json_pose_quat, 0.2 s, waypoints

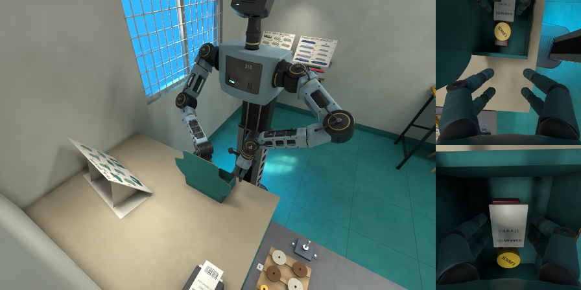R 390 -7 835, 0 0 -100, -100 -9 0, 67, tips 19 -42 131, 19 41 131, -19 42 131, -19 -42 131. L 342 173 962, 7 -16 -98, -98 -17 -4, 46, tips 19 31 131, 19 -31 131, -19 -31 131, -19 31 131. Base. Camera 900 484 1711, -58 -47 -67, -63 78 0
{"right": {"position": [0.390, -0.007, 0.835], "rotation": [0.000, 0.739, -0.673, 0.001], "gripper": 0.067, "thumb": [0.019, -0.042, 0.131], "index": [0.019, 0.041, 0.131], "middle": [-0.019, 0.042, 0.131], "ring": [-0.019, -0.042, 0.131]}, "left": {"position": [0.342, 0.173, 0.962], "rotation": [0.038, 0.760, -0.644, 0.080], "gripper": 0.046, "thumb": [0.019, 0.031, 0.131], "index": [0.019, -0.031, 0.131], "middle": [-0.019, -0.031, 0.131], "ring": [-0.019, 0.031, 0.131]}, "base": [0.000, 0.000, 0.000]}

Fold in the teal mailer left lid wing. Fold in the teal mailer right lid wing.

{"right": {"position": [0.390, -0.007, 0.852], "middle": [-0.019, 0.043, 0.131], "ring": [-0.019, -0.043, 0.131]}, "left": {"position": [0.348, 0.175, 0.970], "rotation": [0.035, 0.690, -0.717, 0.089], "gripper": 0.045, "thumb": [0.019, 0.032, 0.131], "index": [0.019, -0.030, 0.131], "middle": [-0.019, -0.030, 0.131], "ring": [-0.019, 0.030, 0.131]}}
